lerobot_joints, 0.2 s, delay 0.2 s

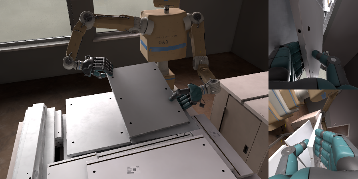R joints -48 104 78 3 95 60, 264 -508 986, 15 94 -30, 33 24 91, 14, tips 0 -24 180, 43 16 183, 14 16 183, -14 16 183, -43 16 183. L joints 47 -5 53 -105 84 -66, 581 -175 894, -14 -95 -26, 25 -29 92, 12, tips 0 7 177, 43 -31 183, 14 -31 183, -14 -31 183, -43 -31 183. Torso joints 458. Camera 1590 -705 1683, -81 23 -54, 28 96 -1
{"right_j1.pos": -48.2, "right_j2.pos": 103.8, "right_j3.pos": 78.0, "right_j4.pos": 3.4, "right_j5.pos": 95.4, "right_j6.pos": 59.6, "right_grip.pos": 9, "right_thumb_x.pos": 0.0, "right_thumb_y.pos": -23.6, "right_thumb_z.pos": 180.1, "right_index_x.pos": 42.7, "right_index_y.pos": 15.9, "right_index_z.pos": 183.0, "right_middle_x.pos": 14.2, "right_middle_y.pos": 15.9, "right_middle_z.pos": 183.0, "right_ring_x.pos": -14.2, "right_ring_y.pos": 15.9, "right_ring_z.pos": 183.0, "right_little_x.pos": -42.7, "right_little_y.pos": 15.9, "right_little_z.pos": 183.0, "left_j1.pos": 47.1, "left_j2.pos": -4.8, "left_j3.pos": 53.1, "left_j4.pos": -104.7, "left_j5.pos": 83.9, "left_j6.pos": -65.7, "left_grip.pos": 8, "left_thumb_x.pos": 0.0, "left_thumb_y.pos": 7.2, "left_thumb_z.pos": 177.1, "left_index_x.pos": 42.7, "left_index_y.pos": -30.9, "left_index_z.pos": 183.3, "left_middle_x.pos": 14.2, "left_middle_y.pos": -31.0, "left_middle_z.pos": 183.3, "left_ring_x.pos": -14.2, "left_ring_y.pos": -30.9, "left_ring_z.pos": 183.3, "left_little_x.pos": -42.7, "left_little_y.pos": -30.9, "left_little_z.pos": 183.3, "t1.pos": 457.5}

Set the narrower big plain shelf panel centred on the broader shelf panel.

{"right_j1.pos": -48.9, "right_j2.pos": 100.1, "right_j3.pos": 80.6, "right_j4.pos": 2.4, "right_j5.pos": 91.8, "right_j6.pos": 53.3, "right_grip.pos": 0, "right_thumb_x.pos": 0.0, "right_thumb_y.pos": 1.3, "right_thumb_z.pos": 169.2, "right_index_x.pos": 42.7, "right_index_y.pos": 7.8, "right_index_z.pos": 179.9, "right_middle_x.pos": 14.2, "right_middle_y.pos": 8.1, "right_middle_z.pos": 180.0, "right_ring_x.pos": -14.2, "right_ring_y.pos": 8.1, "right_ring_z.pos": 180.0, "right_little_x.pos": -42.7, "right_little_y.pos": 8.1, "right_little_z.pos": 180.0, "left_j1.pos": 46.6, "left_j2.pos": -4.5, "left_j3.pos": 56.9, "left_j4.pos": -105.3, "left_j5.pos": 84.3, "left_j6.pos": -68.8, "left_grip.pos": 0, "left_thumb_x.pos": 0.0, "left_thumb_y.pos": -8.4, "left_thumb_z.pos": 169.4, "left_index_x.pos": 42.7, "left_index_y.pos": -20.4, "left_index_z.pos": 180.3, "left_middle_x.pos": 14.2, "left_middle_y.pos": -20.4, "left_middle_z.pos": 180.3, "left_ring_x.pos": -14.2, "left_ring_y.pos": -20.4, "left_ring_z.pos": 180.3, "left_little_x.pos": -42.7, "left_little_y.pos": -20.4, "left_little_z.pos": 180.3, "t1.pos": 457.9}
